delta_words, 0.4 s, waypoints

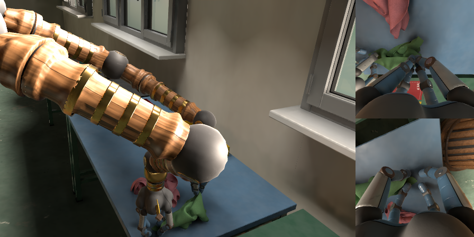R -39 789 818, 0 100 0, -83 0 56, 37, tips 0 -28 179, 29 0 179, 0 29 179, -29 0 178. L 119 704 948, 0 100 0, 28 0 96, 2, tips 0 10 182, 9 0 183, 1 -12 184, -12 2 184. Base. Camera 808, 2 40 92, 100 -6 0

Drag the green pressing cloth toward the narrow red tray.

R right 3 down 2 away 1 tipaway 0 close 15t500508500i492500500m500492500r507499500 L right 0 close 2t500487493i480500490m499523489r522498490 B500500500
